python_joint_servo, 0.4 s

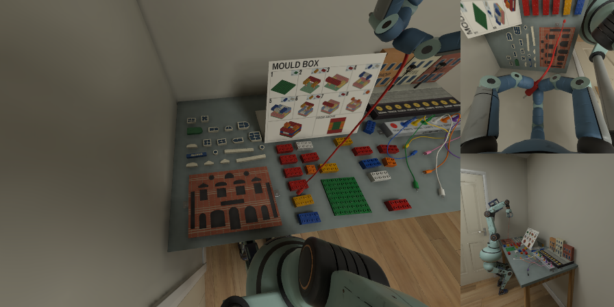R joints 27 -29 84 23 110 -167, 219 8 468, 17 23 -96, -86 52 -3, 8, tips 0 -15 132, 8 6 131, -9 7 131. Torso joints 139. Base. Camera 51 202 552, 49 -6 -87, -12 -99 0
arm.servo_j([0.474, -0.514, 1.470, 0.408, 1.920, -2.909])
arm.gripper.move(0.008)
arm.move_thumb(0.000, -0.015, 0.132)
arm.move_index(0.008, 0.006, 0.131)
arm.move_middle(-0.009, 0.007, 0.131)
torso.move(0.139)
base.move(0.000, 0.000, 0.000)

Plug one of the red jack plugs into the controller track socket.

arm.servo_j([0.475, -0.515, 1.471, 0.408, 1.920, -2.909])
arm.gripper.move(0.000)
arm.move_thumb(0.000, -0.011, 0.130)
arm.move_index(0.007, 0.001, 0.128)
arm.move_middle(-0.008, 0.003, 0.128)
base.move(-0.004, -0.024, 0.000)
